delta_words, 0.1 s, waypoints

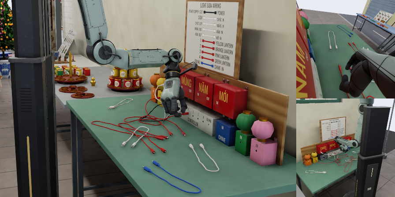R 152 473 1671, 35 94 0, -46 17 -87, 10, tips 22 36 129, 24 77 131, 8 53 90, -13 48 80. Base. Camera 546, 0 23 97, 100 -2 0

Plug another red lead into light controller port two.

R right 2 down 30 near 29 tipnear 2 cw 7 open 1t500500500i500500500m500500500r500500500 B500500500
